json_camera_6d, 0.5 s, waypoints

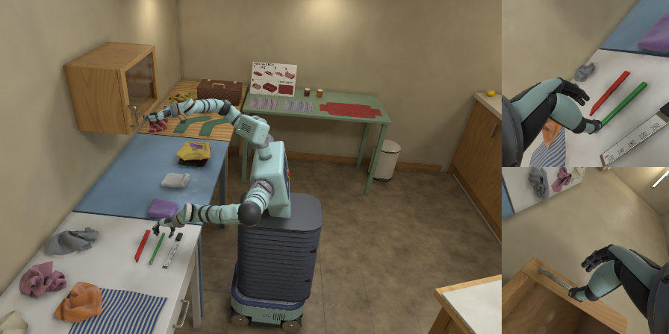R -505 -253 1762, -93 -5 36, -34 45 -83, 44, tips 12 11 104, 18 68 105, 4 68 105. L -382 296 1565, -25 80 54, 96 29 2, 42, tips 13 -12 105, 18 -67 105, 4 -67 105. Base. Camera 1227, 5 -84 -54
{"right": {"position": [-0.505, -0.253, 1.762], "rotation": [0.116, 0.893, 0.436, -0.344, 0.448, -0.826], "gripper": 0.044, "thumb": [0.012, 0.011, 0.104], "index": [0.018, 0.068, 0.105], "middle": [0.004, 0.068, 0.105]}, "left": {"position": [-0.382, 0.296, 1.565], "rotation": [0.145, -0.522, 0.841, 0.956, 0.292, 0.016], "gripper": 0.042, "thumb": [0.013, -0.012, 0.105], "index": [0.018, -0.067, 0.105], "middle": [0.004, -0.067, 0.105]}, "base": [0.000, 0.000, 0.000]}

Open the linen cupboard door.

{"right": {"position": [-0.580, -0.254, 1.788], "rotation": [0.118, 0.865, 0.487, -0.319, 0.498, -0.806], "gripper": 0.045, "thumb": [0.012, 0.011, 0.105], "index": [0.018, 0.069, 0.105], "middle": [0.004, 0.067, 0.105]}, "left": {"position": [-0.382, 0.296, 1.565], "rotation": [0.145, -0.522, 0.841, 0.956, 0.291, 0.016], "gripper": 0.042, "thumb": [0.013, -0.012, 0.105], "index": [0.018, -0.067, 0.105], "middle": [0.003, -0.067, 0.105]}, "base": [0.000, 0.000, 0.000]}
